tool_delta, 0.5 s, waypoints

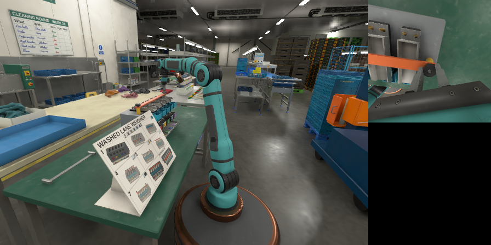R -161 269 1469, -1 100 0, -13 0 99, 29. Base. Camera 531, 1 34 94, 100 -2 0

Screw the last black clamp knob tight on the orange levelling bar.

R499499499500500505524 B500500500
